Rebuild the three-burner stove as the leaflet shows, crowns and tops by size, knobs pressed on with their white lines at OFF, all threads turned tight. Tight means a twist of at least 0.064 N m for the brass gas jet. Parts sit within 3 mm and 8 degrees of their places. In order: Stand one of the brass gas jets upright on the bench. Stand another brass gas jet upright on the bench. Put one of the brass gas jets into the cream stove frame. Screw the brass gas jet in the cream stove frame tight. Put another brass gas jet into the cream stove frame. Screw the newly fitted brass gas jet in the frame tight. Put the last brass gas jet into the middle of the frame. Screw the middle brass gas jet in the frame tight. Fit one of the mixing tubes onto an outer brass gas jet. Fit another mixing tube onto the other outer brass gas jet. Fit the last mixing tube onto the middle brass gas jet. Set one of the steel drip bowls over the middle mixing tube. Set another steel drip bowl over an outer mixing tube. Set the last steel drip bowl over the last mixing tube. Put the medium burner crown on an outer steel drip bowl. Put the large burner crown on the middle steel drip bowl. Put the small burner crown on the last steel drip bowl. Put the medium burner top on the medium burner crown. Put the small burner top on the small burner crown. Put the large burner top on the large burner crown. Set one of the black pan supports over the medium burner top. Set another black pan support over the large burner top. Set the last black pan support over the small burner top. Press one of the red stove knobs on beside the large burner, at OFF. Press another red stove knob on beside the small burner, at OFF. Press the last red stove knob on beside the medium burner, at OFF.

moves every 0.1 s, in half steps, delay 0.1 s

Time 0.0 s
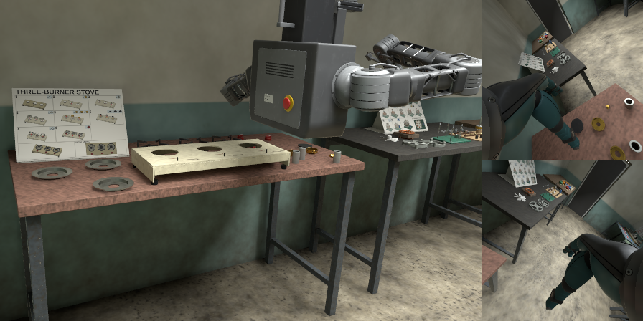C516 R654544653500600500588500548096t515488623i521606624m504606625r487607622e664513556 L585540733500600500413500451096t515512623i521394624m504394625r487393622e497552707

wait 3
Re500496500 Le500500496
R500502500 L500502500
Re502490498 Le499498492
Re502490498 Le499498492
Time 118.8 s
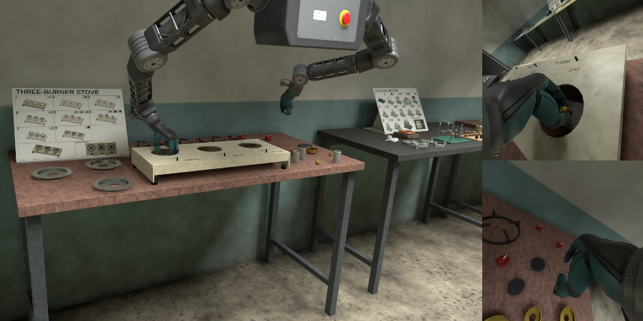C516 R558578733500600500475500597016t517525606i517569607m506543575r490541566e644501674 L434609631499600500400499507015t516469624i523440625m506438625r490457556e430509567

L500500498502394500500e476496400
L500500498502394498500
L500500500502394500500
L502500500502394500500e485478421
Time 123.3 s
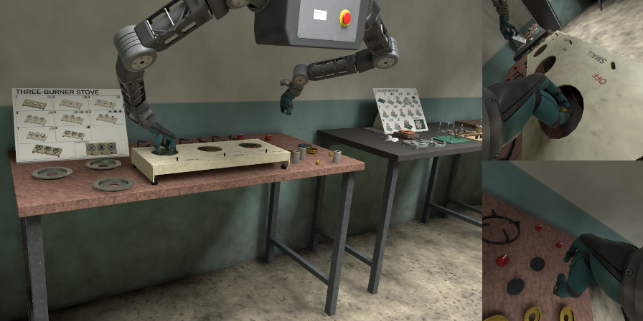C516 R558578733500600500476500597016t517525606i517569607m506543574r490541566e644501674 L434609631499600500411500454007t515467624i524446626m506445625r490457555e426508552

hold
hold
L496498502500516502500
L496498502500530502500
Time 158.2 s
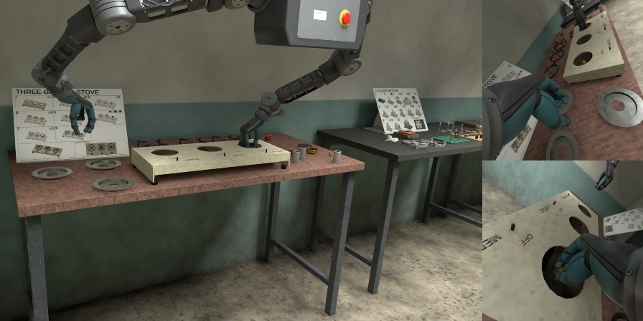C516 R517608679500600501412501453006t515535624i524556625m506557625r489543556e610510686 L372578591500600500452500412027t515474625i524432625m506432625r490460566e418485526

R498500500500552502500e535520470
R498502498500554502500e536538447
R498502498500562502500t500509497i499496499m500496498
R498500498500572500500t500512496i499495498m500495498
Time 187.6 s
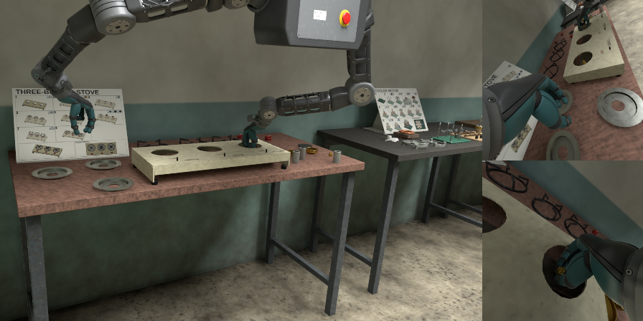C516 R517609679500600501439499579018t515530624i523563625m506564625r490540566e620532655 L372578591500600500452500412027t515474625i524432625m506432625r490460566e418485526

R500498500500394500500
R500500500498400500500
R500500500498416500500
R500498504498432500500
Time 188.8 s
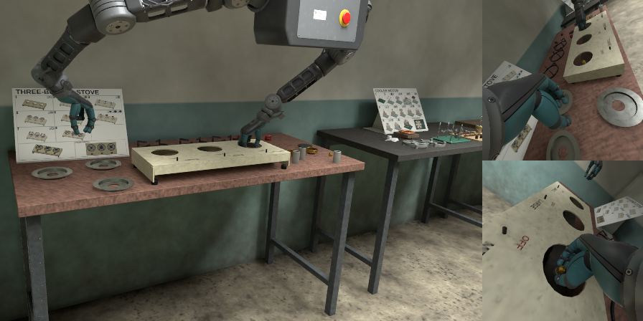C516 R517609679500600502409501458018t515530624i523563625m506564625r490540566e604501693 L372578591500600500452500412027t515474625i524432625m506432625r490460566e418485526

R500500498500454500500
R500500500500438500500
R500498500500414500500
R498498500500398498500
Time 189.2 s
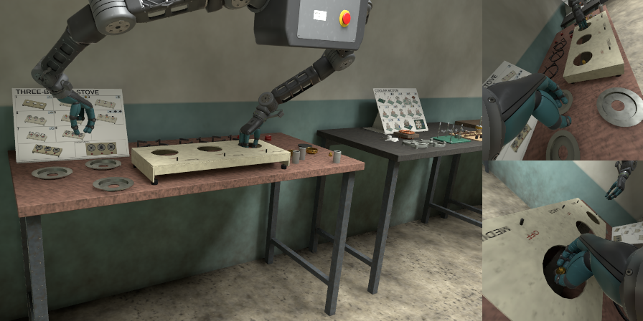C516 R517609679500600501429501430018t515530624i523563625m506564625r490540566e603506690 L372578591500600500452500412027t515474625i524432625m506432625r490460566e418485526

R498500500502390498500
R498500502502390498500e394500492
R500500502502390498500
R500500502502390498500
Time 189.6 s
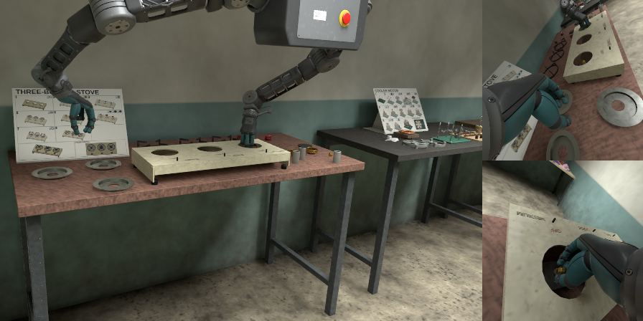C516 R517609679499600501493501400018t515530624i523563625m506564625r490540566e585509689 L372577591500600500452500412027t515474625i524432625m506432625r490460566e418485526

R500502502502390498500e409492482
R500500502502410498500
R498498502502436498500
R502500502502464498500
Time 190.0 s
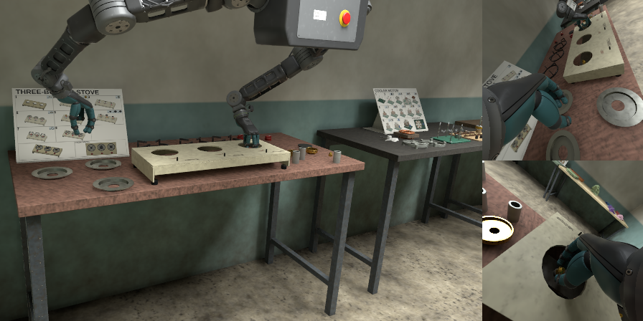C516 R517609679499600500560501420018t515530624i523563625m506564625r490540566e569507686 L371578591500600500452500412027t515474625i524432625m506432625r490460566e418485526

hold
hold
Rt500503500i500499500m500499500
Rt500505500i500496500m500496500
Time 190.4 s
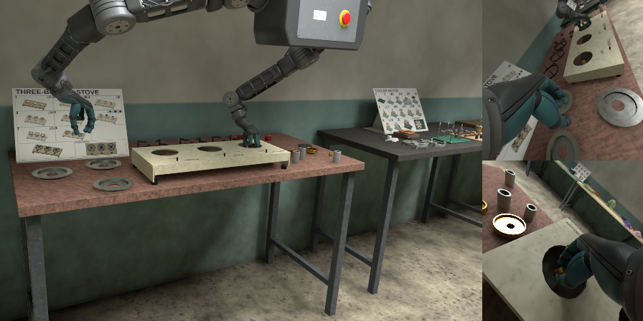C516 R517609679499600501572501431018t515530624i523563625m506564625r490540566e566507685 L372578591500600500452500412027t515474625i524432625m506432625r490460566e418485526

Rt500505500
Rt500505500i500496500m500496500
Rt500500499i500496500m500496500
Ri500496500m500498500
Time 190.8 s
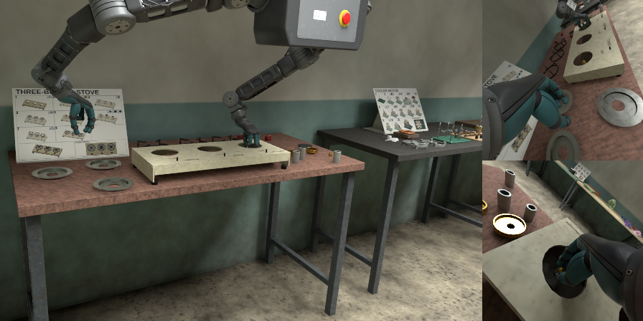C516 R517609679499600501572501431011t515534625i524560625m506560625r490540566e566507685 L371577591500600500452500412027t515474625i524432625m506432625r490460566e418485526

Rt500504499i500499500m500499500
Rt501514496i499497498m500497498r500500498
Rt502521493i499494497m499493496r500500497
Rt503523491i498491496m499491495
Rt503521492r500500497
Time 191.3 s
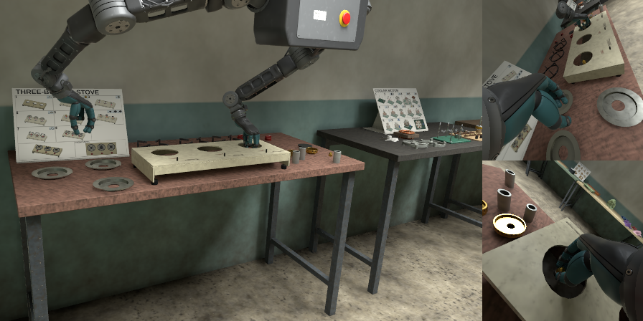C516 R517609679499600501572501431008t515536624i524558625m506559625r490540565e566507685 L371577591500600500452500412027t515474625i524432625m506432625r490460566e418485526

R502500498500510500500r500500497
R502500498500526500500t502520493
R502500498500556500500m500492497r500500497
R502500498500586500500e558504517
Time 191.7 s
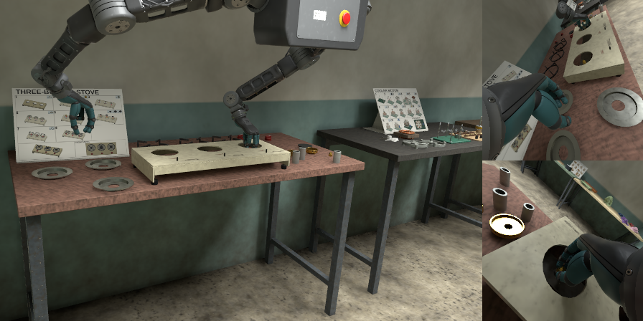C516 R517609679499600501567501425006t515537624i523558625m505558624r490540561e567507685 L371577591500600500452500412027t515474625i524432625m506432625r490460566e418485526

R502500496498604502500
R502500496498610502500t502520492r500501497
R500500496498612502500e602502514
R500500496500612502500
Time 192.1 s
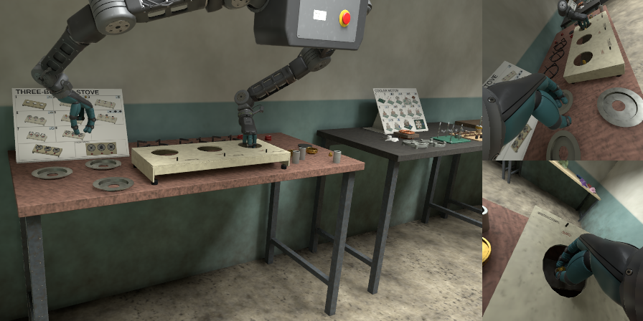C516 R517609679500600502508502400006t515537624i523558625m505558624r490541558e581509689 L372578591500600500452500412027t515474625i524432625m506432625r490460566e418485526

R498500496500592502500r500501499
R498500498498568502500
R498500498498566502500e550492500
R498500498500582502500
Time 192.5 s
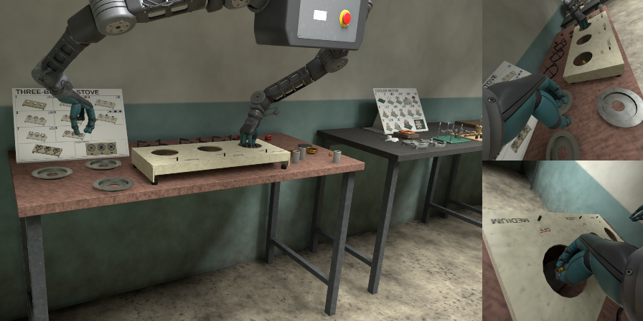C516 R517609679500600502448501415006t515537624i523558625m505558625r490542556e598508690 L372578591500600500452500412027t515474625i524432625m506432625r490460566e418485526

R498500498500584502500e544472511
R498500500500568502500
R498500500500552500500
R496500500500548500500e522502495
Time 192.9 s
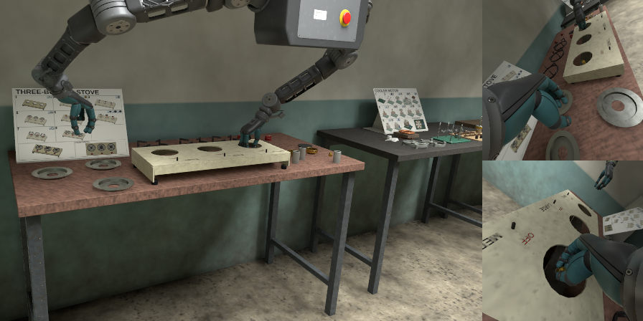C516 R517609679500600502412501452006t514537624i523558625m505558625r490542556e606504691 L372578591500600500452500412027t515474625i524432625m506432625r490460566e418485526

R496500498498546502500e539530473
R494500499500550502500e556556447
R494500501500556500500
R494500503500560500500
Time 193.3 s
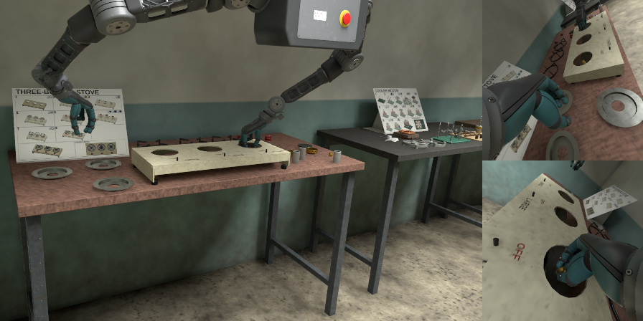C516 R517609678500600501401500487006t511536624i523557624m505558625r490542556e616511684 L372578591500600500452500412027t515474625i524432625m506432625r490460566e418485526

R495500505500560502500t508521493m500491496r500501500
R496500504502554502500t510521493e531560420
R498500502502544500500
R500500502502526500500t512521492
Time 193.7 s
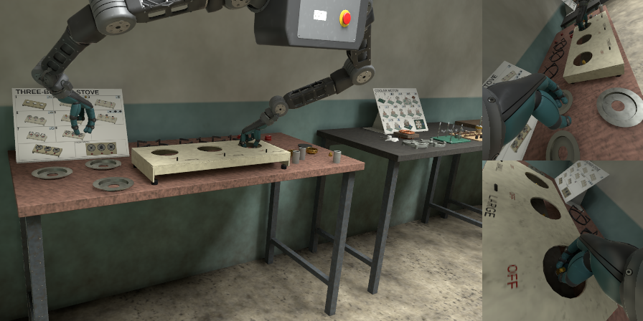C516 R517609679499600500402499521006t509536624i523556624m506558625r490543556e621520673 L372578591500600500452500412027t515474625i524432625m506432625r490460566e418485526

hold
hold
R498500502
Rt513521492m500491495
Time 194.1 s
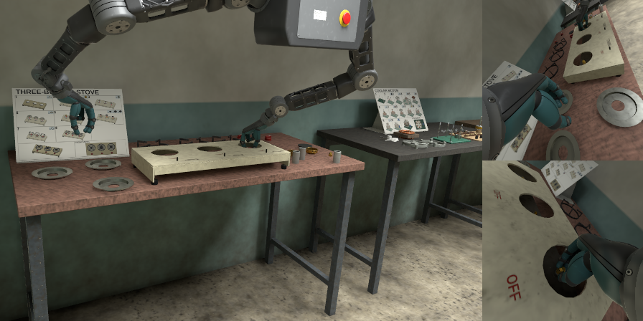C516 R517609679499600501405499531006t510537624i523557624m506558625r490543556e623523668 L372578591500600500452500412027t515474625i524432625m506432625r490460566e418485526

R498500502500512500500
R498500500500526500500
R498500498500550500500
R498500498500576500500
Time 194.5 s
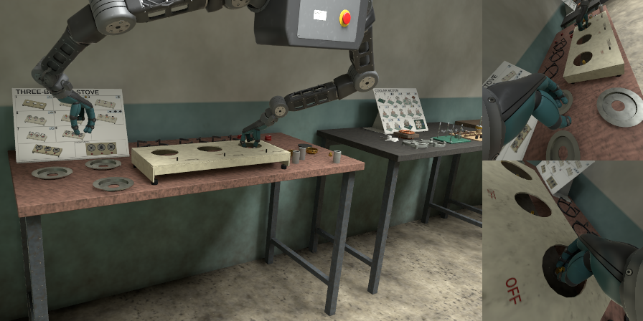C516 R517609679499600501408499538006t511536624i523557624m507558624r490543556e623525665 L372578591500600500452500412027t515474625i524432625m506432625r490460566e418485526

R498500498500596500500t513521492i498491497
R498500500500602500500e452560385
R498500502502588500500
R502500504502566500500
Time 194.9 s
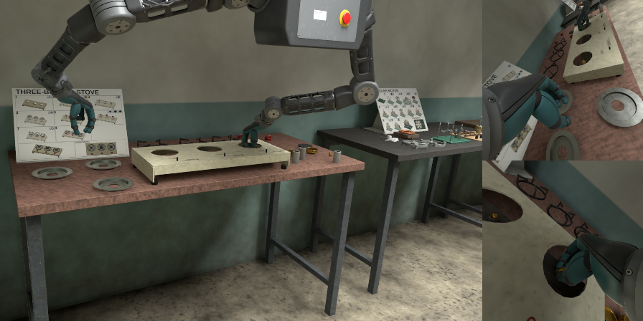C516 R517609678499600500443499582007t515536624i523555624m507560624r490543556e619536645 L372578590500600500452500412027t515474625i524432625m506432625r490460566e418485526

R504500504502540498500t501514495i499497499m499489495
R508500501500518498500t492509497i500498499m499494498
Rt492509496i499496498m499495498
R508502499t493511495i499494498m499494498
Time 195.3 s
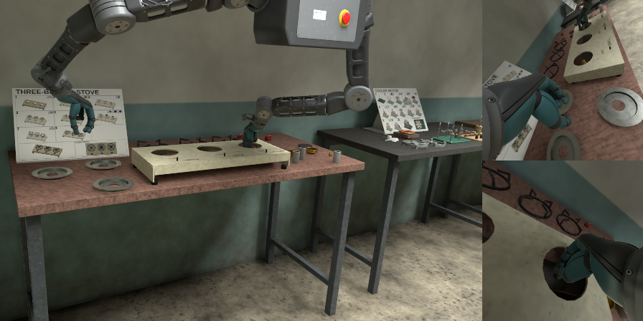C516 R516608679499600501472498596000t525545622i523556624m506557624r490543556e612540636 L371577591500600500452500412027t515474625i524432625m506432625r490460566e418485526

Rt494512495m500493497
Rt495511495i499494498
Rt494504498i500498499m500497498r500499502
Rt492492501i500504500m500503500r500497506
Rt491484503i501508501m500507501r500498506
Rt490483503i501508501m500507501r500499506
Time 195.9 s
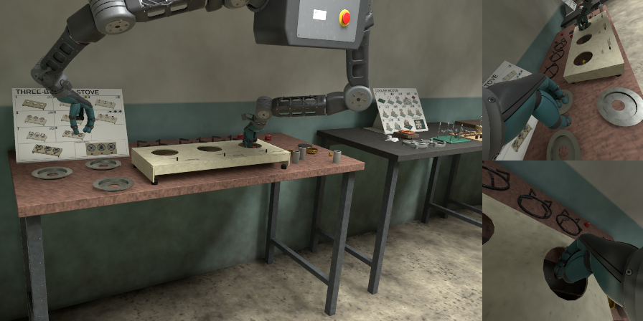C516 R516608679499600501472499596000t524544622i523557624m506558624r490542558e612540636 L371577591500600500452500412027t515474625i524432625m506432625r490460566e418485526

Rt489482503r500500505
Rt491488500
Rt498497500
R498494498t501499500i500503500m500503500
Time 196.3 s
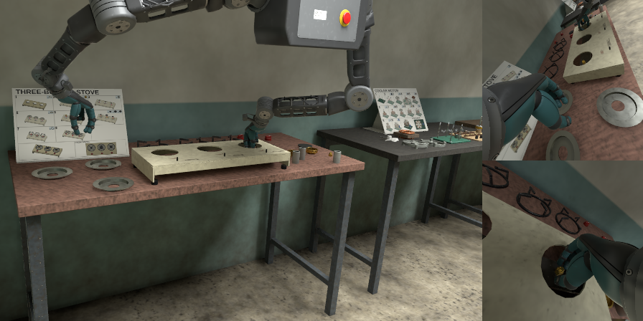C516 R517609679500600501472499596024t513526625i524565625m506565625r490541565e612540636 L372578591500600500452500412027t515474625i524432625m506432625r490460566e418485526

R500472498t503502500
R502448500t502501500
R508434503500496500500e524492515
R519440506500490500500
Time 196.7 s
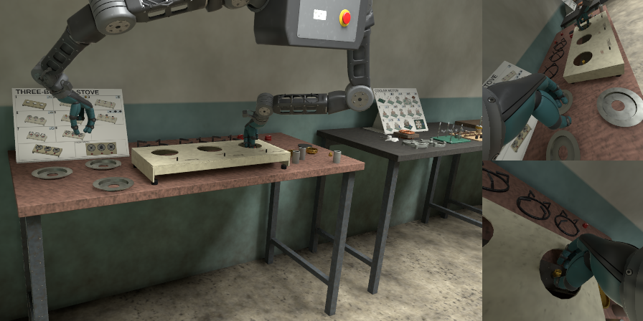C516 R517603679499600501472499596027t515525624i524567625m506568625r490541566e613540636 L372578591500600500452500412027t515474625i524432625m506432625r490460566e418485526

R534462514500478500500
R549488520500466500500
R560502527500460498500
R562504527500458498500
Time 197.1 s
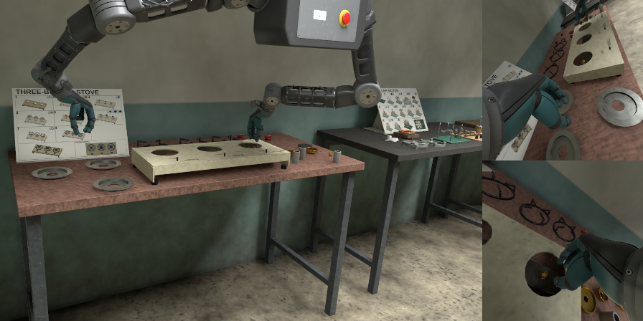C516 R523595681499600501459498591027t515526624i524568625m506568625r490541566e623535642 L371577591500600500452500412027t515474625i524432625m506432625r490460566e418485526

R560504527500460500500
R560504527500460500500
R560504527500460500500e562422561
R559504525500458500500
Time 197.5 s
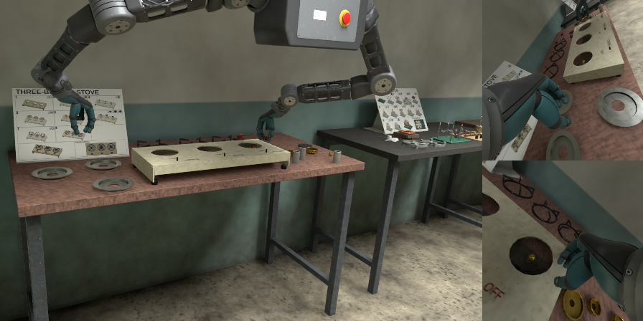C516 R535596687500600502435499576027t515526624i524568625m506568625r490541566e638523652 L372578591500600500452500412027t515474625i524432625m506432625r490460566e418485526

R560504527498458500500
R559506525498460500500
R560504527500460500500
R559504525500460500500
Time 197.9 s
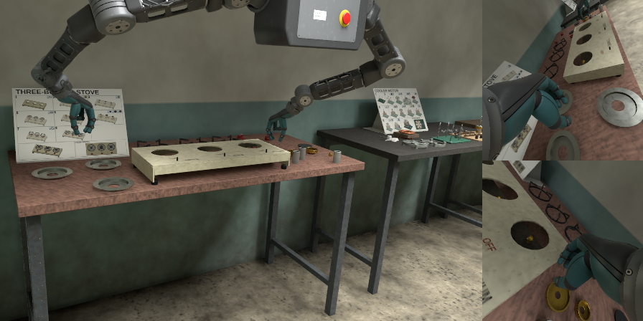C516 R547597692500600501416499554027t515526624i524568625m506568625r490541566e647507664 L372578591500600500452500412027t515474625i524432625m506432625r490460566e418485526

R559504525498460500500
R555504524498462500500
R545502519500470500500
R530502513500480500500
